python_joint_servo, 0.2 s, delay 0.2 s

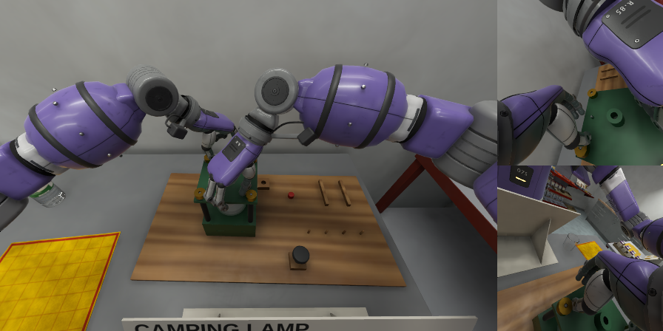R joints 109 27 -84 98 113 -71 -59, 409 31 938, 0 1 -100, -57 82 1, 34, tips 13 26 123, 24 75 126, 6 75 125, -10 40 66. L joints 91 40 -60 102 72 -68 -1, 540 69 938, 0 0 -100, -57 82 0, 36, tips 18 -25 124, 24 -75 125, 7 -76 126, -10 -40 66. Torso joints 407. Base. Head 0 47. Camera 174 0 1287, 68 0 -73, 0 -100 0
right.servo_j([1.897, 0.475, -1.473, 1.712, 1.977, -1.244, -1.033])
right.gripper.move(0.034)
right.move_thumb(0.013, 0.026, 0.123)
right.move_index(0.024, 0.075, 0.126)
right.move_middle(0.006, 0.075, 0.125)
right.move_ring(-0.010, 0.040, 0.066)
left.servo_j([1.594, 0.698, -1.052, 1.776, 1.265, -1.183, -0.019])
left.gripper.move(0.036)
left.move_thumb(0.018, -0.025, 0.124)
left.move_index(0.024, -0.075, 0.125)
left.move_middle(0.007, -0.076, 0.126)
left.move_ring(-0.010, -0.040, 0.066)
torso.move(0.407)
base.move(0.000, 0.000, 0.000)
head.move(0.002, 0.820)

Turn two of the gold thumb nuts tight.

right.servo_j([1.886, 0.537, -1.463, 1.747, 1.981, -1.260, -1.056])
right.gripper.move(0.046)
right.move_thumb(0.016, 0.014, 0.125)
right.move_index(0.024, 0.076, 0.125)
right.move_ring(-0.010, 0.041, 0.065)
left.servo_j([1.592, 0.752, -1.050, 1.772, 1.312, -1.166, -0.071])
left.gripper.move(0.045)
left.move_thumb(0.015, -0.016, 0.124)
